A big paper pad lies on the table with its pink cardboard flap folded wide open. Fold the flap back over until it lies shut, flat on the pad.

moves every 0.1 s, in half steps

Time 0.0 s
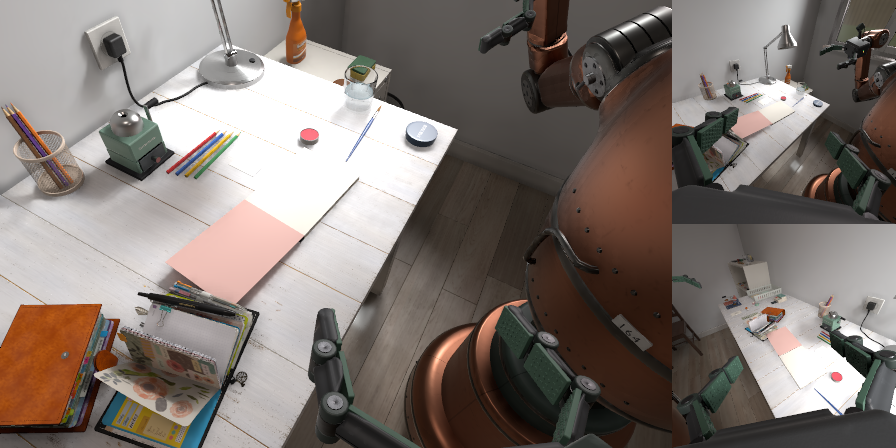C552 R551575408420538454446486583138e634630453 L523574283485537592598514511138e587612195

L500500500500500500460
L499504503500496496460
L495512510503488490460
L492524518506480483460
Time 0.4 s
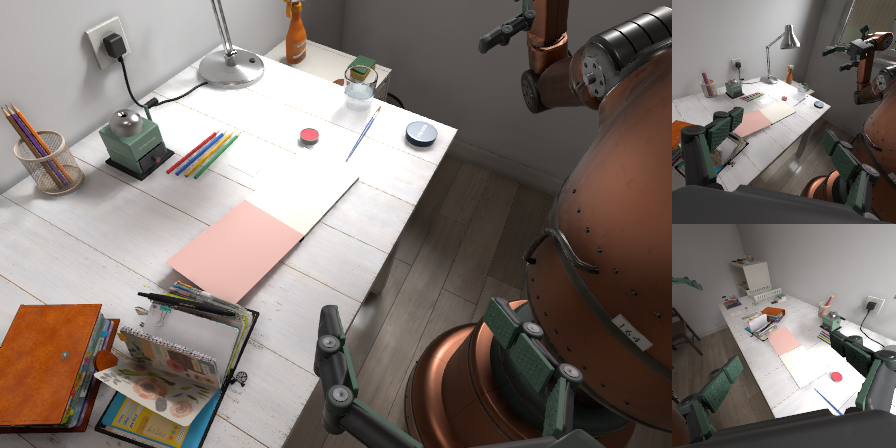C552 R551575408420539454446486583138e634630453 L522575284482537591598510515123e588612195

L489534523508472476460
L488538526510468471460
L487540528510466469460
L485540529510466469460
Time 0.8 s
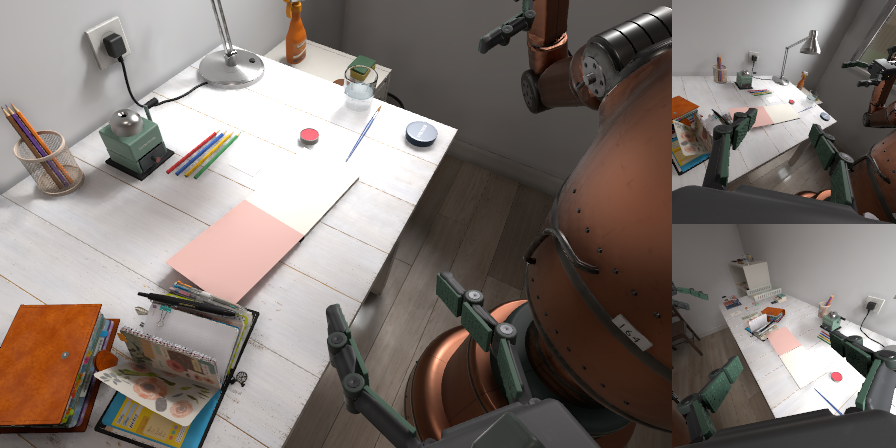C552 R551575408420539454446486583138e634630453 L520581288473535590595494531091e592616194

L485540529510466469460
L485540529510466469460
L484540527510466469460
L484540527510466469466
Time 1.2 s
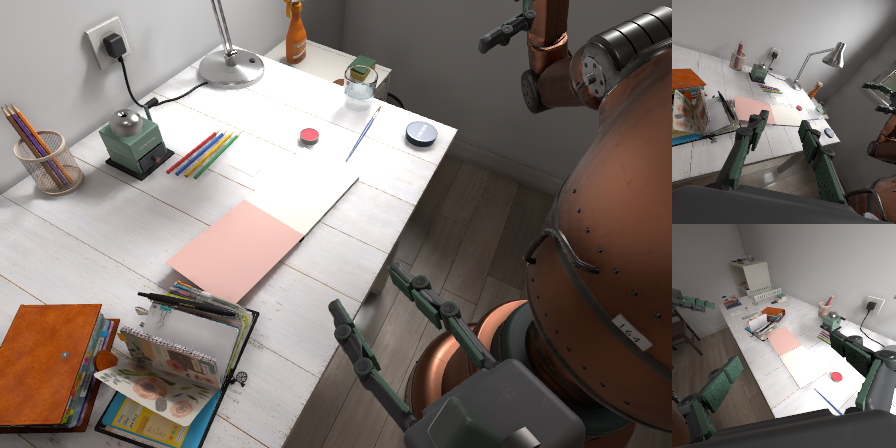C552 R551575408420538454446486583138e634630453 L517589293460537584582473550050e595618193

L484540527510466469500
L485540529510466469500
L485540529510466469500e493506509
L483540530510466471500
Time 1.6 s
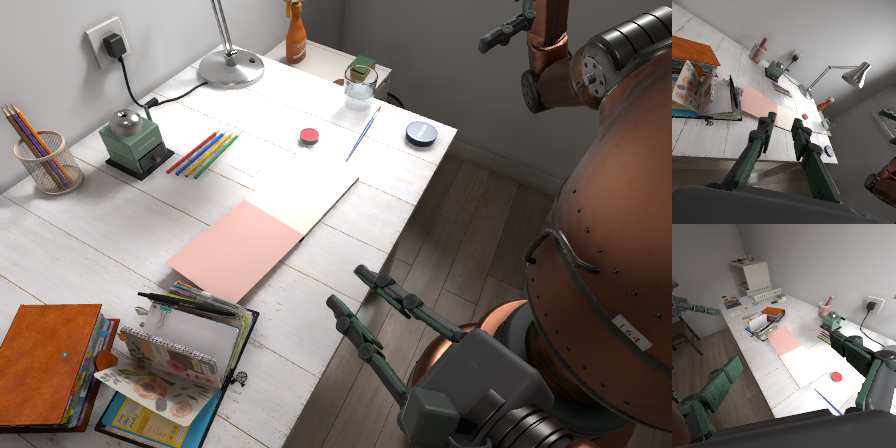C552 R551575408420539454446486583138e634630453 L514596298451540578563455563030e595618194

L483540528510464469500
L483540528510464469500
L483540528510464469500
L485540529510466469500
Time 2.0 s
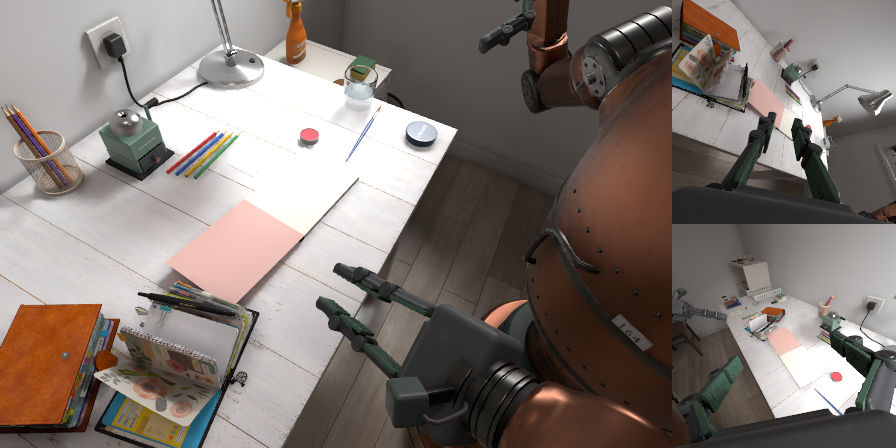C552 R551575408420539454446486583138e634630453 L511602303444544570542443570030e592620197

L483538528510466469500
L483538528509466467500
L483540528509466467500
L483540528510466469500
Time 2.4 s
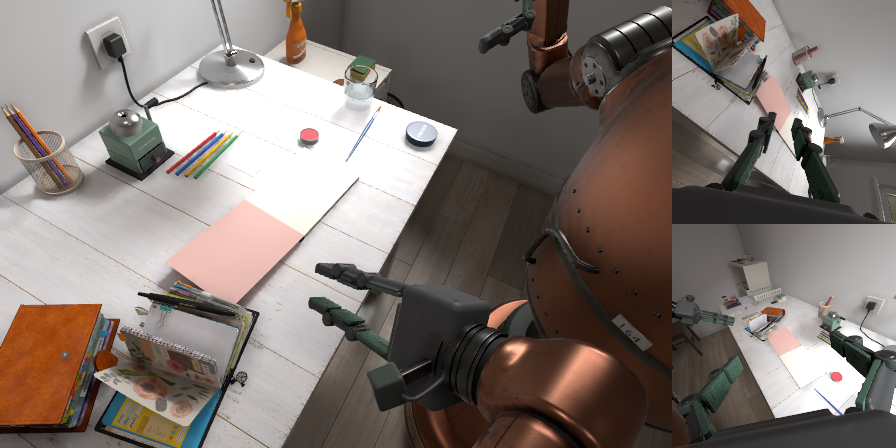C552 R551575408420539454446486583138e634630453 L508609308440551561516432572030e586622204

L483540528508464469500
L481538528508464469500
L481538528509464467500
L481538528510466469500
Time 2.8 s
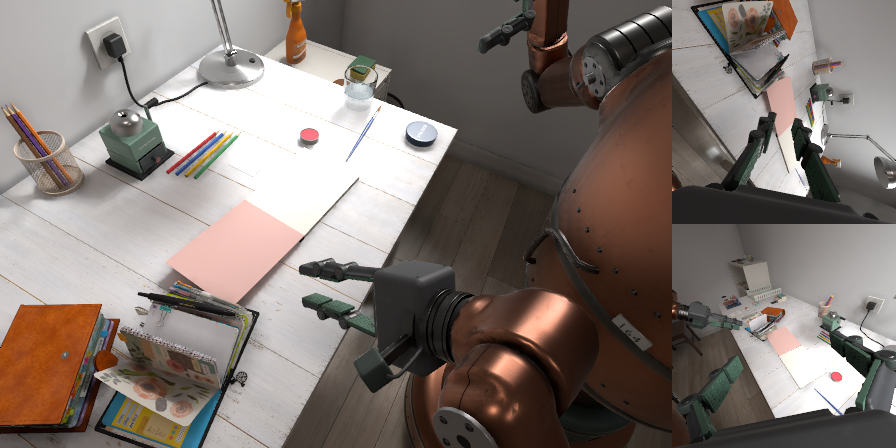C552 R551575408420539454446486583138e634629453 L504617313438560551484427567030e579624213

L481538528510466469500
L481538528510466469500
L479538529510466469500
L481536528508466469500
